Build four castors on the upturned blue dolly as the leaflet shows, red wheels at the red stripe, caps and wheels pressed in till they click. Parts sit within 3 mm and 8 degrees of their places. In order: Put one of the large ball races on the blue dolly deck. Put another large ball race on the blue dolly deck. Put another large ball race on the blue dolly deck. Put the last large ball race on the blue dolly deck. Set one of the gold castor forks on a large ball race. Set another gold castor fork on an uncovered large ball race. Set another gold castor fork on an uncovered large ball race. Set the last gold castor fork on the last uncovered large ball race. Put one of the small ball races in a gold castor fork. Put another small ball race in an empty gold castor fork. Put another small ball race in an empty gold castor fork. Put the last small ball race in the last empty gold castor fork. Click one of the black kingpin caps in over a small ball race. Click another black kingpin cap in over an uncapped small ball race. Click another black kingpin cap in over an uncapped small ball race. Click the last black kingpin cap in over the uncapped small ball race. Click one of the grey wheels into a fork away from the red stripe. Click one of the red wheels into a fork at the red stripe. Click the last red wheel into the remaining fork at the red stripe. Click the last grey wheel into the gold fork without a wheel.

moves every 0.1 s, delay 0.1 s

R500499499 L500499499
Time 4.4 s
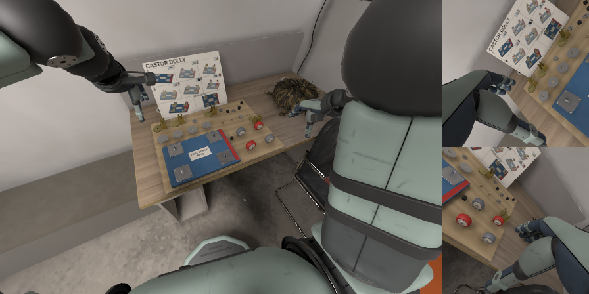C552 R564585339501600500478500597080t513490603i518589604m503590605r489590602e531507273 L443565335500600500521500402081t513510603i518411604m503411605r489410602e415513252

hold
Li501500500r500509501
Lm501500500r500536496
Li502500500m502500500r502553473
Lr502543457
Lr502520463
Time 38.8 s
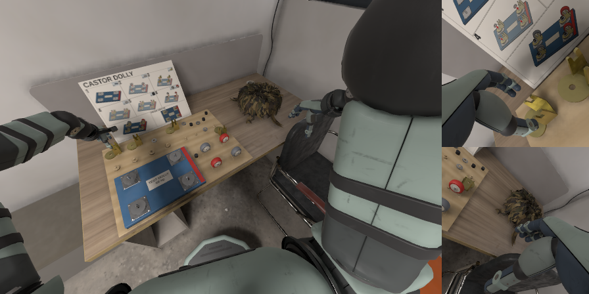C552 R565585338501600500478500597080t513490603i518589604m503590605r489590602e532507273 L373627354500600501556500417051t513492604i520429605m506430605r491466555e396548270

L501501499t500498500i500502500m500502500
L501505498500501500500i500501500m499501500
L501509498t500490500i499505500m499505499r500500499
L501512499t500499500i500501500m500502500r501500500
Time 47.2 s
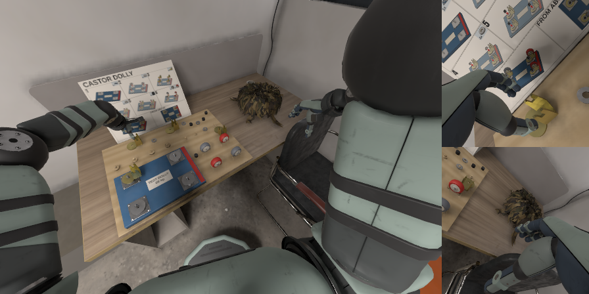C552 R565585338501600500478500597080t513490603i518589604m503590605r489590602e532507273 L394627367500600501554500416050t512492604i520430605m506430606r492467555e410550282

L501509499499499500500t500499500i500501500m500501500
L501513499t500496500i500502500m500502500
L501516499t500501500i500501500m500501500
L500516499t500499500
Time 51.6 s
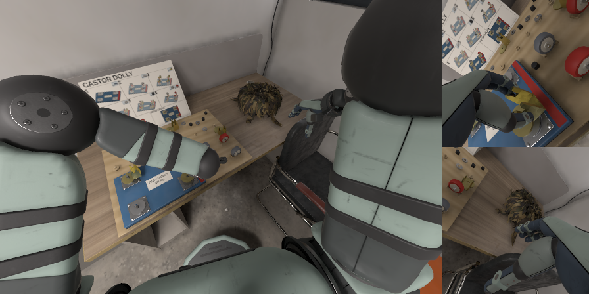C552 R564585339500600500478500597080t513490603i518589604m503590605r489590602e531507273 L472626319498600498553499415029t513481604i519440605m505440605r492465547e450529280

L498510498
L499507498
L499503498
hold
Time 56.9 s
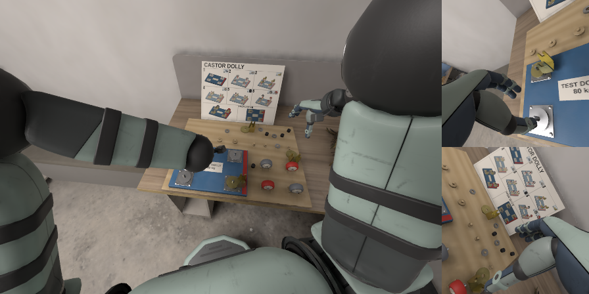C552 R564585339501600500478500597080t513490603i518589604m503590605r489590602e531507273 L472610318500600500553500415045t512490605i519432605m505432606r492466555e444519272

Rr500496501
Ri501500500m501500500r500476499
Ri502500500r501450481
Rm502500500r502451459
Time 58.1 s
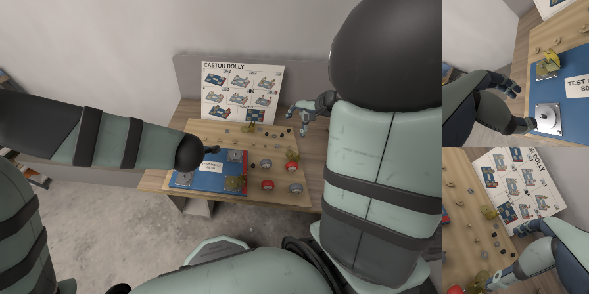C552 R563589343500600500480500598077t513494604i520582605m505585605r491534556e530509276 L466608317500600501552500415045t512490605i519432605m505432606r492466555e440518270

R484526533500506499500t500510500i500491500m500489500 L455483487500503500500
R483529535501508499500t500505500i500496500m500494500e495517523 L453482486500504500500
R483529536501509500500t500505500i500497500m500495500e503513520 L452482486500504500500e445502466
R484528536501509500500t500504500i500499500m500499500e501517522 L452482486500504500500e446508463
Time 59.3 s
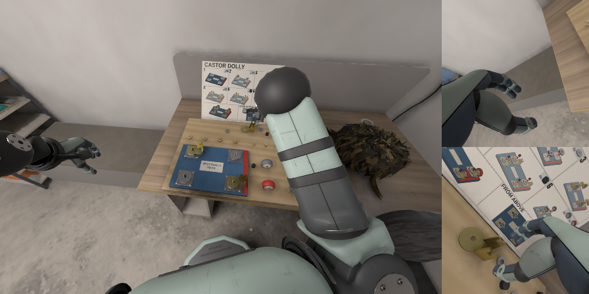C552 R542625389500600501513499599049t513509605i520570606m505571605r491534556e526539306 L407586302500600501539501408045t512490605i519432605m505432606r492466555e384533222

R498506507t500499500 L491496497
L498498498
hold
R501499499 L502499499500501500500
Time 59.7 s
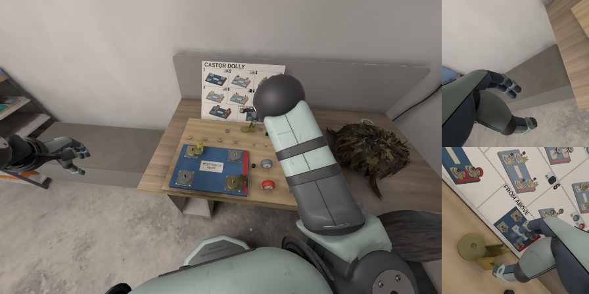C552 R541627391500600500514500599049t513508605i520570606m505571605r491534556e526542307 L404585301500600501539501408045t512490605i519432605m505432606r492466555e383534221

hold
L501499500500500500500
L501499499
hold
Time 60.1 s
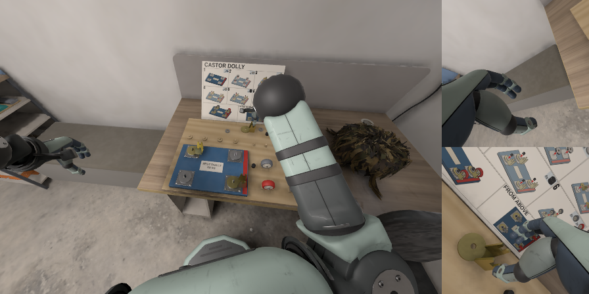C552 R541627391500600500514500599049t513508605i520570606m505571605r491534556e526542307 L404585301500600501538501408045t512490605i519432605m505432606r492466555e383534221

L502499498
R502498498 L503499499
hold
R501499499
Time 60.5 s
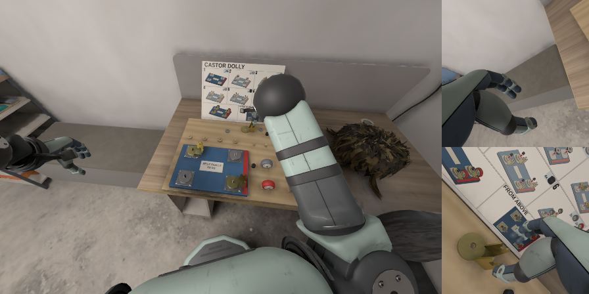C552 R542626391500600501514500599049t513508605i520570606m505571605r491534556e526541307 L405585301500600501538501408045t512490605i519432605m505432606r492466555e383534221

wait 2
R499502500t500503500i500497500m500496500
R498506501500499499500t500507500r500500499
R498510500t500501500i500499500m500499500r501500500
R500512499t500503500i500498500m500498500r501500500
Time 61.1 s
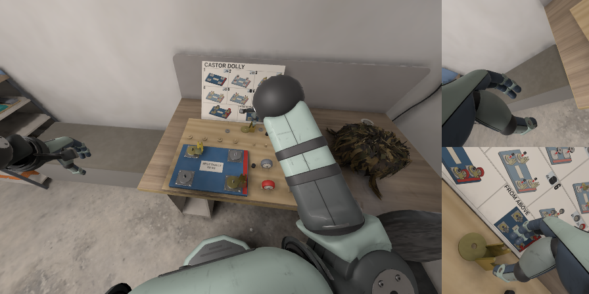C552 R541628391500600500513500599044t513511605i520568606m505568605r491534556e526542308 L405585301500600501538501408045t512490605i519432605m505432606r492466555e383534221

R501515499t500499500i500499500m500499500r500500501
R501517499t500501500m500498500r499500500
R501514499t500504500i500496500m500496500
R501510499t500507500i500492500m500492500
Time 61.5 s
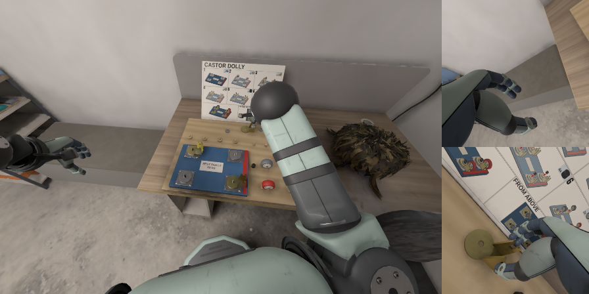C552 R541635391501600500513500599041t513512605i520567606m505566605r491534556e525547310 L405585301500600501538501408045t512490605i519432605m505432606r492466555e383534221

R501505500t500510500i500490500m500490500
Rt500511500i500489500m500489500
Rt500506499i500497499m500498499
R501501498t501519494i499493497m500493496r500500498 L501499499
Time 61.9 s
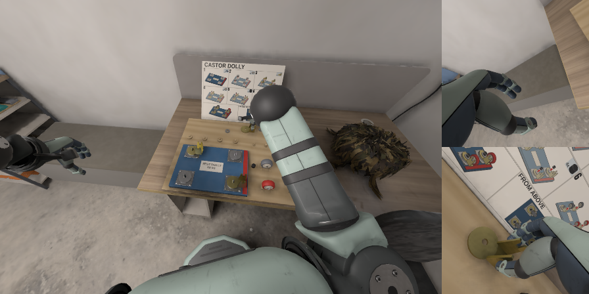C552 R541637392501600501513499599031t513516605i520560606m505560606r491534556e526548310 L405585301500600501538501408045t512490605i519432605m505432606r492466555e383534221

Rt503530489i498487495m499488494
Rt503531488i498485495m499486494r500500497
Rt503531489i498483496m499484494
R501498499t503530489r500500498
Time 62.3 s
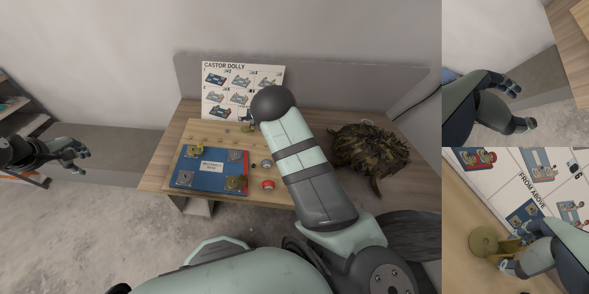C552 R541637391501600500513500599029t513519604i519560605m505561605r491534553e526548310 L405585301500600501538501408045t512490605i519432605m505432606r492466555e383534221

R501491500r500500498
R500483497i499483495r500500498
R496480485
R491481470r500501498e491472483
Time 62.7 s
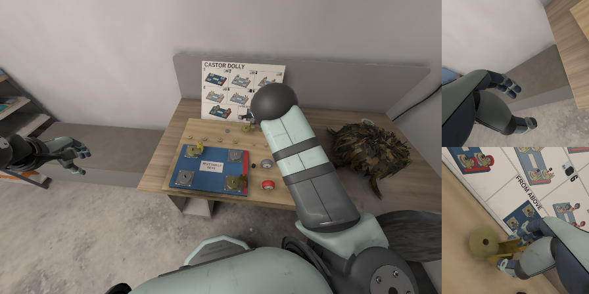C552 R540634391501600500513500599029t513518605i519560606m505560605r491534551e525546309 L405585301500600501538501408045t512490605i519432605m505432606r492466555e383534221

R486484460e495465478
R485487456e501465477
R485490454r500501498e505467477
R485491454e509469477
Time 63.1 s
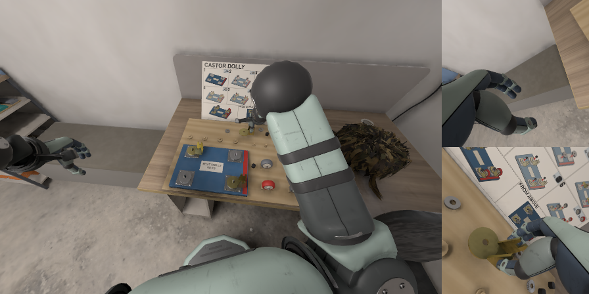C552 R535628376501600501513499599029t513518605i520560606m505560605r491535549e523532300 L405585301500600501538501408045t512490605i519432605m505432606r492466555e383534221

R485491454e510472478
R485491455500499500500e509476478
R486491458e505480479
R488492464e504485482
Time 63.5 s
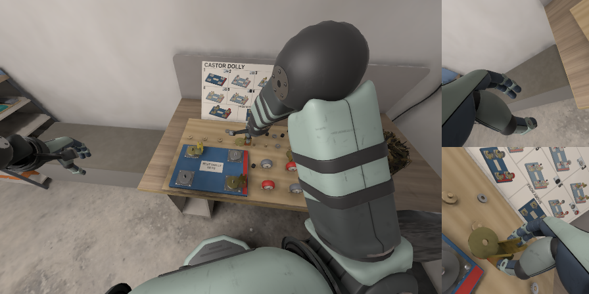C552 R528624357501600501513499599029t513518605i520560605m505560605r491535547e526519290 L405585301500600501538501408045t512490605i519432605m505432606r492466555e383534221

R492494473e506489488
R495496482e504494492
R498498491
hold
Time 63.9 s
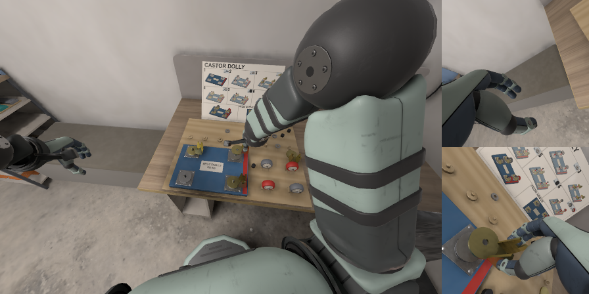C552 R524622345501600501513499599029t513518605i520560605m505560605r491535547e528514283 L405585301500600501538501408045t512490605i519432605m505432606r492466555e383534222

hold
hold
R501502500500501502500
R501506500500501503500
R501511500500501503500
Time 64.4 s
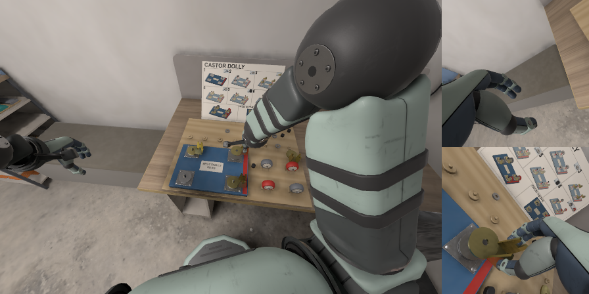C552 R524622344500600501513499599029t513518605i520560605m505560605r491535547e528514283 L405585301500600501538501408045t512490605i519432605m505432606r492466555e383534221

R501514499
R500514499
R499513499
R499507499
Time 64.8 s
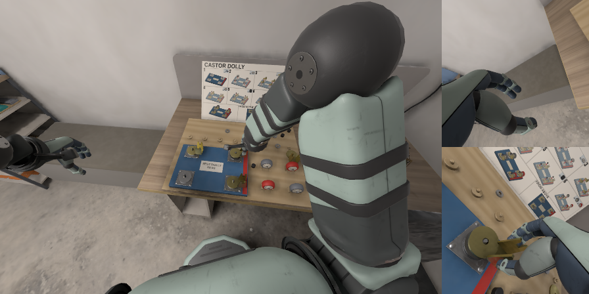C552 R523628344497600501514500599029t513518605i520560605m505560605r491535547e527518289 L405585301500600501538501408045t512490605i519432605m505432606r492466555e383534221

hold
R501499499
hold
R501500499t502524493i499487497m500489497r500501500
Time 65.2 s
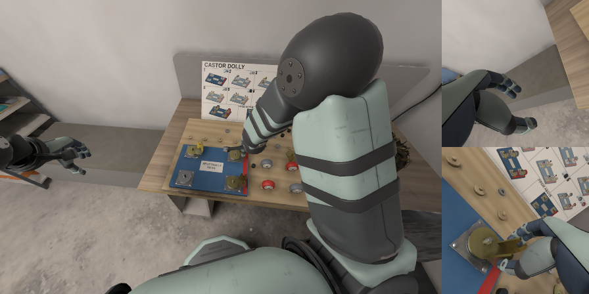C552 R523630344497600501514500599029t513518605i520560605m505560605r491535547e527519289 L405585301500600501538501408045t512490605i519432605m505432606r492466555e383534221

Rt500508498i500496499m500496499r500501500
Rt500499500i500501500m499500500r500499500
Rm500501500r500499500
Ri500501500
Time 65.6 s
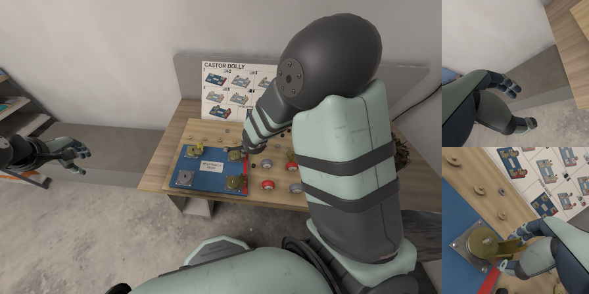C552 R523630344497600501514499599032t513516605i520561606m505561605r491535547e527519289 L405585301500600501538501408045t512490605i519432605m505432606r492466555e383534221

R501499500t500500499m500501500
Rt500498500i500503500m500503500
Rt500493500i500506500m500506500r500499502
R501498499t500493500m500506500r500499504
R501490499t500496500m500503500r500500505
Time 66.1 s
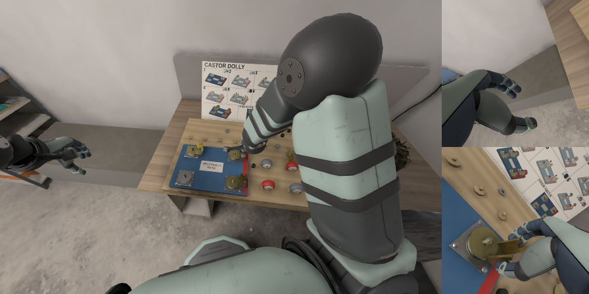C552 R523630344497600501514500599038t513513605i520565606m505565606r491535548e527519289 L405585301500600501538501408045t512490605i519432605m505432606r492466555e383534221

R503480499500499500500t500499500r500499505
R511470499500495500500t500501500r500499504
R522466498500488500500
R536478498500478500500t500501500e554484491
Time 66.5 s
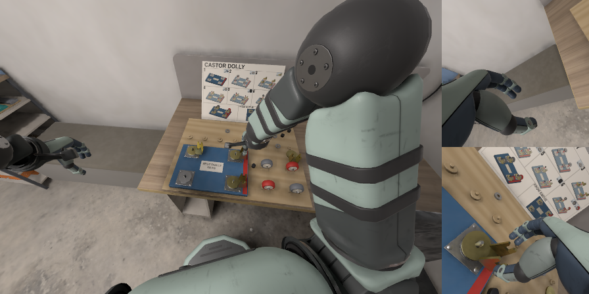C552 R526620344498600501509499600045t513510604i520568606m505568606r491533554e537511282 L405585301500600501538501408045t512490605i519432605m505432606r492466555e384534221

R546493498500470500500t500499500i500501500m500502500r500500501e559495502
R549503499500465500500t500498500i500503500m500503500e566506508
R547507499501463500500
R545509498501462500500
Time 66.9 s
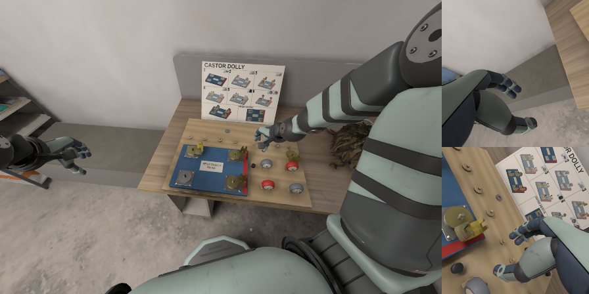C552 R542617344498600500471500596047t513509604i520569606m505569606r491533555e556510283 L405585301500600501538501408045t512490605i519432605m505432606r492466555e383534222

R544510497501462499500
R545511497501462499500
R546511498501463499500
R546511498501466499500
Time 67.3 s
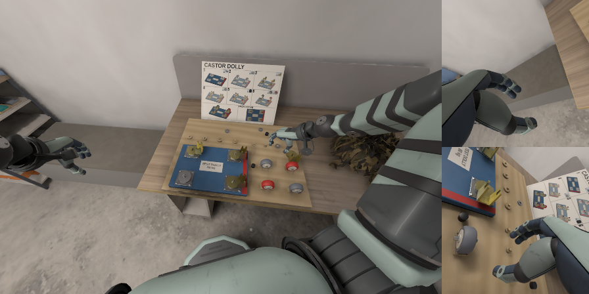C552 R562622343499600500425499566049t512508604i520571606m505571606r491533555e579520286 L405585301500600501538501408045t512490605i519432605m505432606r492466555e383534221

R544511498500470500500
R535509497500478500500
R525506497500486500500
R512502498
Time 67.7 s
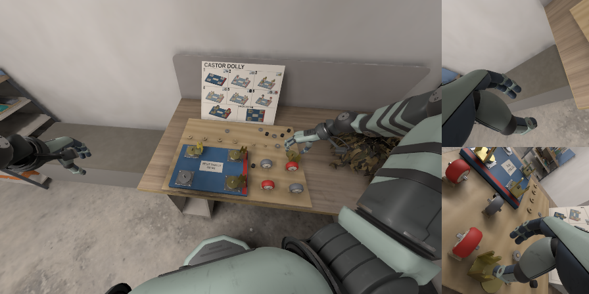C552 R580627342500600500404500527049t512508604i520571606m505571606r491533555e590532290 L405585301500600501538501408045t512490605i519432605m505432606r492466555e383534221

R503499499500498499500
R499499499500500499500
hold
R500500499500500500500t500502500m500498500
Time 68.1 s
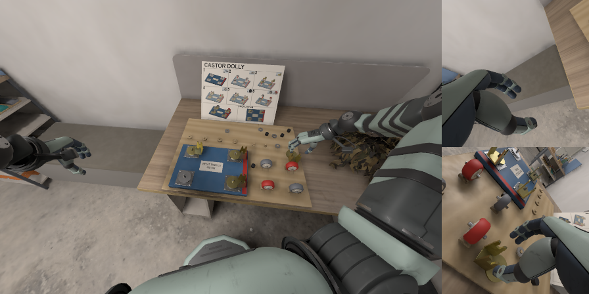C552 R583627342500600500402500521049t512508604i520571606m505571606r491533555e591534291 L405585301500600501538501408045t512490605i519432605m505432606r492466555e383534221

R500502499500497500500t500503500i500496500m500496500
R499504499500494500500t500507500i500497500m500497500
R499508500501495500500t500501500i500500499
R499512500t500501500i500499500m500499500
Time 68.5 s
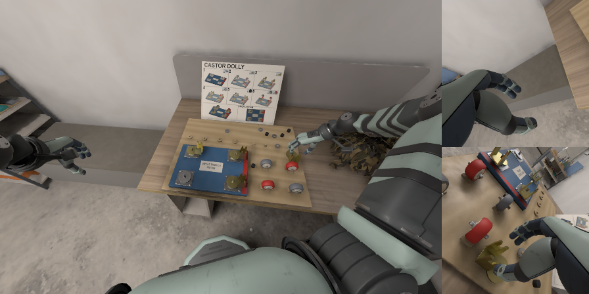C552 R583629342500600500401500516042t513513605i520568606m505568606r491533555e591536293 L405585301500600501538501408045t512490605i519432605m505432606r492466555e383534221

R500515499t500499500i500499500
R500516499t500501500m500498500
R500514499t500504500i500496500m500495500
R499510499t500505500i500495500m500494500
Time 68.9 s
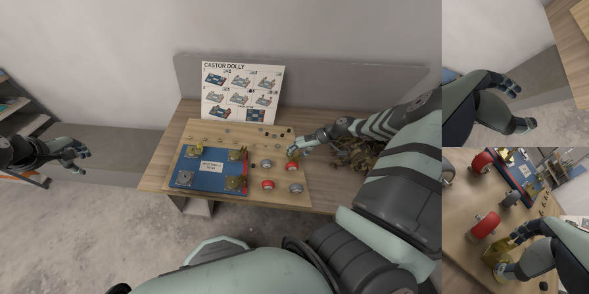C552 R583636342500600501401500515041t513513605i520567605m505566606r491533555e592540296 L405585301500600501538501408045t512490605i519432605m505432606r492466555e383534221

R499506499i500495500m500494500
Rt500504500i500495500m500494500
Rt500499500i500495500m500499500
Ri500495500
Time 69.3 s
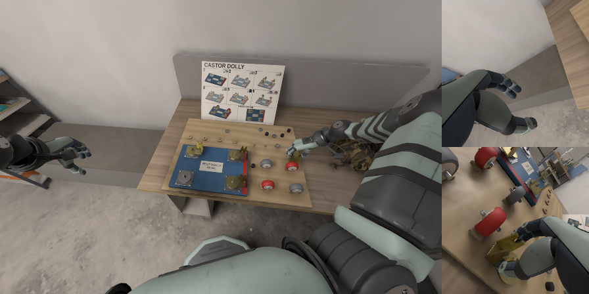C552 R583638342500600501401500515032t513516605i520561606m505561606r491533555e592541296 L405585301500600501538501408045t512490605i519432605m505432606r492466555e383534221

Rt500505499i500498499m500496498
Rt501519496i499493498m500490497r500501498
Rt503529491i498488497m500486495r501500497
Rt503532489i498486496m500484494
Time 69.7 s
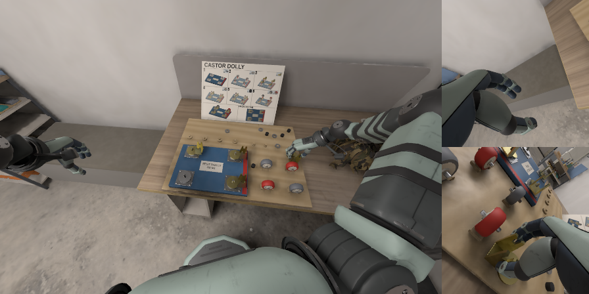C552 R583638342500600501401500515031t512516604i520559605m505560605r491534555e592541296 L405585301500600501538501408045t512490605i519432605m505432606r492466555e383534221

Ri498485496r500500498
R500498499m499483494r500500498
R500490499r500500498
R499479499r500500498
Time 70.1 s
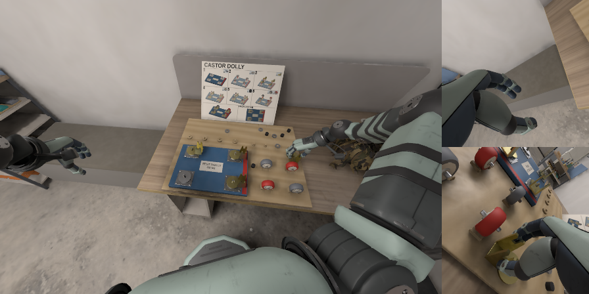C552 R583638342500600501401500515029t513518604i519559605m505559605r492534551e592541296 L405585301500600501538501408045t512490605i519432605m505432606r492466555e383534221

R496466498500498500500
R492456497500497500500t503531489r500500498
R481455495500492499500
R469461492500487500500
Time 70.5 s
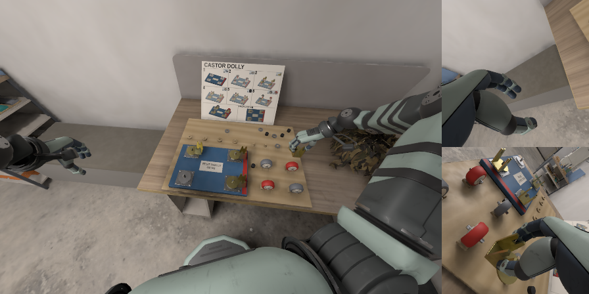C552 R579620341501600501400500509029t513518604i519559605m505559606r492534549e587530291 L405585301500600501538501408045t512490605i519432605m505432606r492466555e383534221

R458473490499484500500r500501499
R451485488499482500500
R447494487500480500500
R447499487500479500500
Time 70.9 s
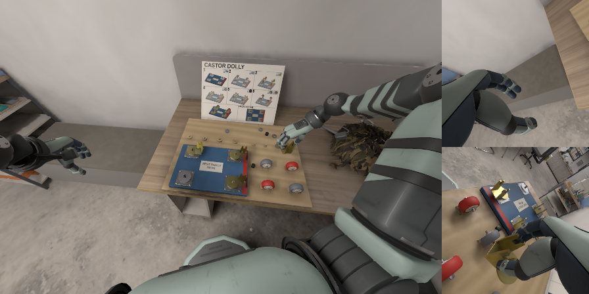C552 R559613337501600501401501483029t513518604i519559605m505559606r492535548e575522291 L405585301500600501538501408045t512490605i519432605m505432606r492466555e383534221

R447501487500478500500i499485496r500501499
R448502487500477501500
R448502487500477501500
R448502487500476501500
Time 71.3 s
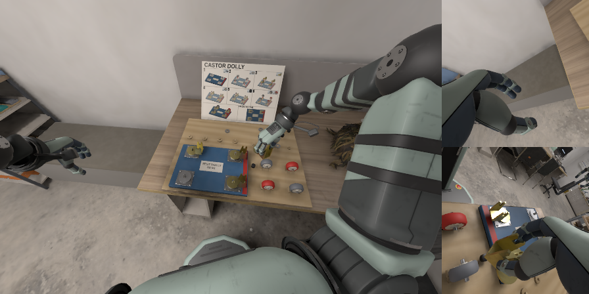C552 R536614332500600501413501451029t513517604i520559605m505559606r492535547e560521296 L405585301500600501538501408045t512490605i519432605m505432606r492466555e383534221

R448502487500476500500
R448502487500476500500
R448502487500477500500
R448502487500477501500
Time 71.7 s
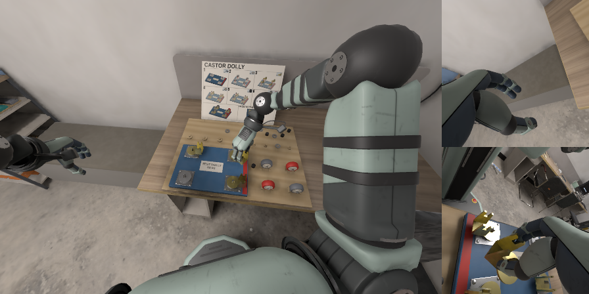C552 R516615327500600500433501426029t513517604i520559605m505559606r492536547e548523299 L405585301500600501538501408045t512490605i519432605m505432606r492466555e383534221

R448502488500478501500
R449502488500479501500
R449503488500480500500
R449504488501481500500
